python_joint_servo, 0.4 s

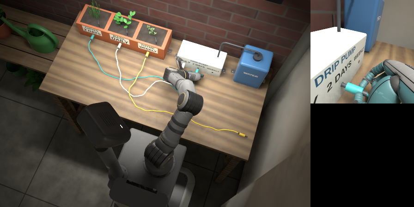R joints 23 47 42 106 79 -66 1, 572 -22 880, 60 0 -80, 0 -100 0, 3, tips 15 28 91, 16 48 93, 6 38 52. Torso joints 545. Base. Camera -299 -131 2570, 35 14 -93, 34 -94 -1
arm.servo_j([0.406, 0.823, 0.736, 1.847, 1.373, -1.147, 0.010])
arm.gripper.move(0.003)
arm.move_thumb(0.015, 0.028, 0.091)
arm.move_index(0.016, 0.048, 0.093)
arm.move_middle(0.006, 0.038, 0.052)
torso.move(0.545)
base.move(0.000, 0.000, 0.000)

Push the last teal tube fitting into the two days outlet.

arm.servo_j([0.386, 0.848, 0.732, 1.801, 1.378, -1.153, -0.011])
arm.gripper.move(0.000)
arm.move_thumb(0.018, 0.043, 0.083)
arm.move_index(0.018, 0.032, 0.082)
